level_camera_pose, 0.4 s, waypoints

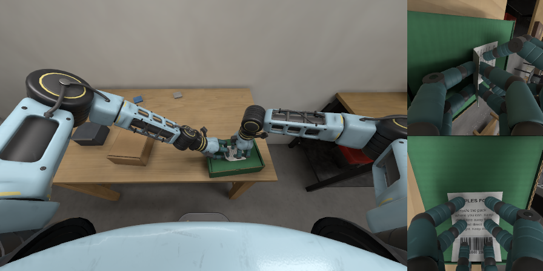R 156 552 286, -1 100 0, 13 0 -99, 25, tips 19 -21 131, 19 20 131, -19 21 131, -19 -20 130. L 94 544 276, 73 67 9, 67 -74 9, 0, tips 18 7 131, 19 -5 130, -19 -5 131, -19 7 131. Base. Head 0 56. Camera 1495, 0 83 56, 100 0 0
R539638321499600500513500401025t500500500i500500500m500500500r500500500 L524636319573567509567426509000t500500500i500500500m500500500r500500500 B500500500 E500500

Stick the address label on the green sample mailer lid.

R540639321500600499512499401026r500498502 L522633319574567509566425509014t500512500i500488501m500486500r500511500 E500499
